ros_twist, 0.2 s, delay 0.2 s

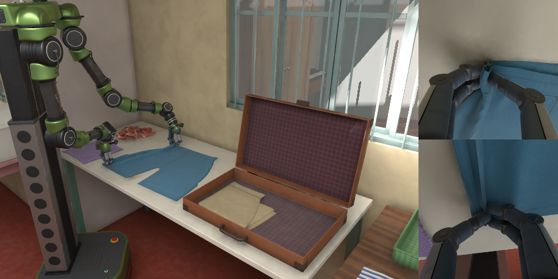R 173 145 795, 0 0 -100, 63 -78 0, 0, tips 0 -5 141, 12 7 144, -12 6 143. L 566 358 795, 0 0 -100, 71 -71 0, 0, tips 0 6 140, 12 -11 144, -12 -10 144. Base. Camera 649 -1702 1699, 6 92 -39, 100 -7 -2

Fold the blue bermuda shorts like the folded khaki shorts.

right_twist: {linear: {x: 0.032, y: -0.030, z: 0.089}, angular: {x: 0.10, y: 0.02, z: -0.01}}
right_gripper: {position: 0.000}
right_thumb: {thumb_x: 0.000, thumb_y: 0.007, thumb_z: -0.001}
right_index: {index_x: 0.000, index_y: 0.000, index_z: 0.000}
right_middle: {middle_x: 0.000, middle_y: 0.000, middle_z: 0.000}
left_twist: {linear: {x: 0.012, y: -0.015, z: 0.042}, angular: {x: 0.00, y: 0.00, z: 0.00}}
left_gripper: {position: 0.000}
left_thumb: {thumb_x: 0.000, thumb_y: 0.000, thumb_z: 0.000}
left_index: {index_x: 0.000, index_y: 0.000, index_z: 0.000}
left_middle: {middle_x: 0.000, middle_y: 0.000, middle_z: 0.000}
cmd_vel: {linear: {x: 0.000, y: 0.000}, angular: {z: 0.00}}
